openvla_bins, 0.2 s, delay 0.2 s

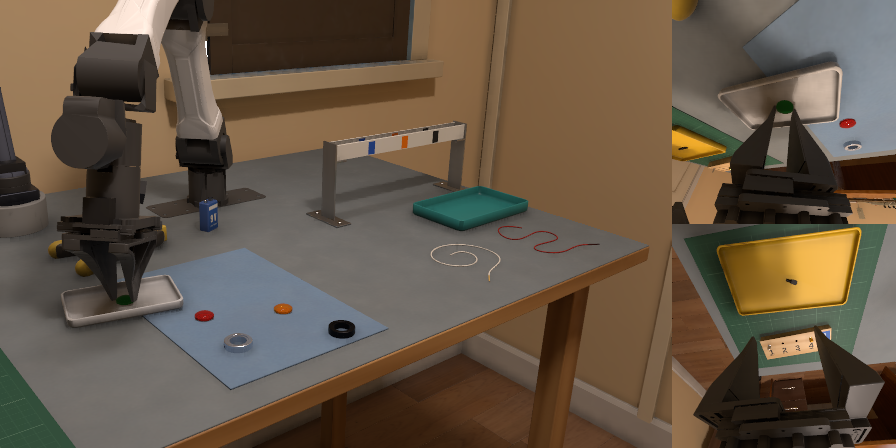R -456 61 591, -2 93 36, 73 -23 65, 75. L -248 78 849, -5 100 7, 100 5 -6, 21. Camera 391, 3 -94 -34

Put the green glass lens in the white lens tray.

128 128 128 128 128 128 255 128 126 129 131 126 127 106
